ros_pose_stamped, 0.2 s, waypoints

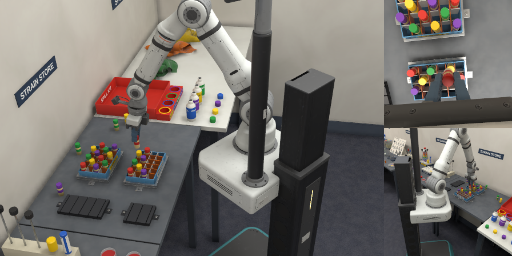R 424 284 144, 12 8 -99, 58 -81 1, 21. Base. Camera -846 1051 1190, 63 -52 -57, -66 -75 -4
pose: {position: {x: 0.4238, y: 0.2836, z: 0.1445}, orientation: {x: -0.949, y: -0.307, z: -0.072, w: 0.020}}
gripper: {position: 0.0207}
base: {forward: 0.0000, left: 0.0000, turn_left: 0.000}

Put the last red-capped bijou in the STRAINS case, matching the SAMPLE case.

pose: {position: {x: 0.3738, y: 0.2881, z: 0.1373}, orientation: {x: -0.949, y: -0.307, z: -0.069, w: 0.022}}
gripper: {position: 0.0129}
